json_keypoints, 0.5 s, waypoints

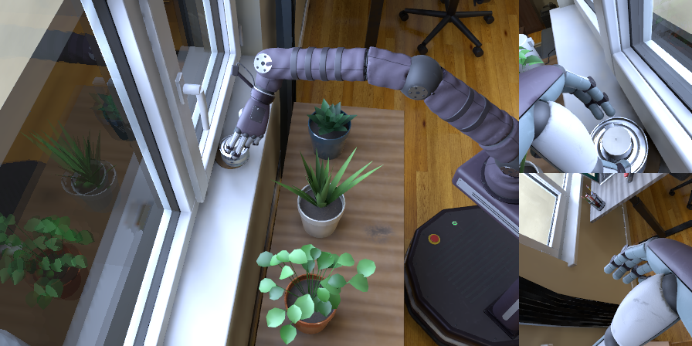R 492 -73 499, 62 73 -28, 60 -68 -43, 114, tips 15 -24 137, 21 109 141, 4 109 141, -13 110 136, -28 111 118. L 575 715 316, 30 28 -91, 69 -72 0, 58, tips 14 -7 140, 24 -77 141, 6 -83 141, -9 -32 69, -23 -32 62. Camera -222 1133 1437, 49 -30 -82, -59 -81 -5
{"right": {"points": [416.9, -160.7, 532.9, 451.3, -27.7, 528.0, 532.1, -118.4, 470.9], "thumb": [15.1, -24.4, 137.4], "index": [21.1, 109.2, 140.6], "middle": [3.9, 109.5, 140.5], "ring": [-12.6, 110.0, 135.9], "little": [-28.1, 111.1, 118.2]}, "left": {"points": [539.7, 681.4, 425.2, 602.4, 686.9, 315.8, 548.3, 743.5, 315.7], "thumb": [14.4, -6.9, 140.0], "index": [23.7, -77.0, 140.6], "middle": [5.6, -83.3, 140.6], "ring": [-9.3, -32.4, 69.4], "little": [-22.6, -31.5, 62.2]}}

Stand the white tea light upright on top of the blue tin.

{"right": {"points": [416.4, -161.2, 532.7, 450.9, -28.2, 528.1, 531.7, -118.9, 471.0]}, "left": {"points": [489.3, 631.3, 498.9, 562.1, 638.5, 393.8, 500.9, 703.7, 393.9], "thumb": [15.4, -0.4, 140.0], "index": [23.7, -83.5, 140.7], "middle": [6.7, -84.8, 140.6], "ring": [-9.3, -32.4, 69.5], "little": [-22.3, -31.8, 61.7]}}
